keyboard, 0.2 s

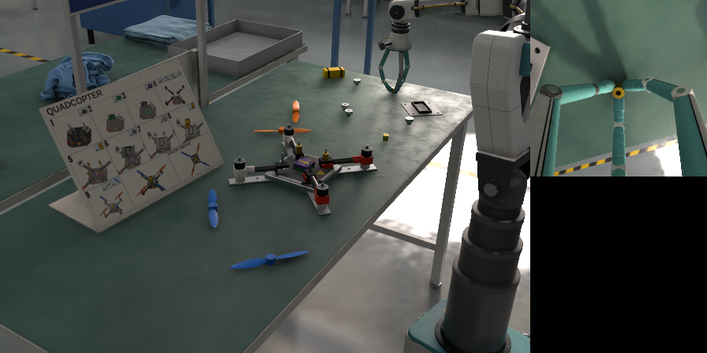R 442 805 2058, 0 100 0, -10 0 100, 11, tips 0 -12 199, 11 6 199, -9 6 199. Base. Camera 817, 0 49 87, 100 0 0

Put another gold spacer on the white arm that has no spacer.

> r2 x11
